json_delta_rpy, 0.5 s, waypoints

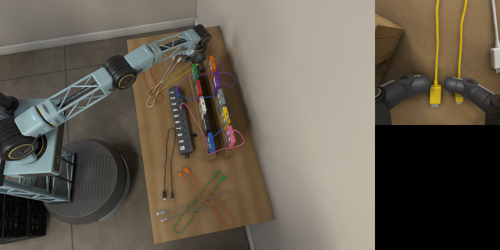R 825 528 11, -11 0 -99, -56 83 6, 16, tips 0 -21 158, 30 119 162, 0 19 160, -30 124 157. Base. Camera 737 -374 1420, 2 35 -94, 100 -6 0

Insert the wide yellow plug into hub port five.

{"arm": {"position": {"x": 0.3, "y": 0.3, "z": -10.6}, "rotation": {"roll": 0.1, "pitch": -0.1, "yaw": 0.0}, "thumb": {"thumb_x": 0.0, "thumb_y": 0.3, "thumb_z": 0.4}, "index": {"index_x": 0.0, "index_y": 5.5, "index_z": -5.6}, "middle": {"middle_x": 0.0, "middle_y": 0.3, "middle_z": 0.1}, "ring": {"ring_x": 0.0, "ring_y": -0.2, "ring_z": 0.3}}, "base": {"forward": -0.1, "left": 0.0, "turn_left": 0.0}}
